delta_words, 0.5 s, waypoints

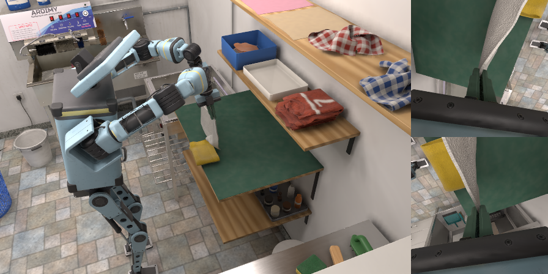R -14 954 1310, 21 95 -22, 95 -14 29, 3. L -65 940 1568, 19 98 6, -94 20 -28, 3. Base. Camera 2092, -3 64 77, 100 5 0

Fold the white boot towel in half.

R left 15 down 6 near 4 open 1 L left 31 down 14 near 6 tipnear 1 tipleft 4 close 3 B500500500
